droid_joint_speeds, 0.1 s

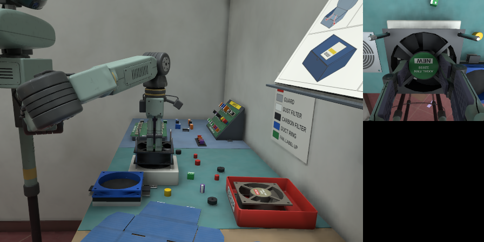R joints 70 103 -67 127 -65 99 61, 569 -19 110, 0 0 -100, 1 -100 0, 53. Torso joints 566. Base. Camera 592 -880 366, 7 98 -21, 100 -6 3

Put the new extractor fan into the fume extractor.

[0.01, -0.06, -0.12, 0.07, -0.12, -0.07, 0.02, 0.65, 0.000, 0.000, 0.000, 0.00]
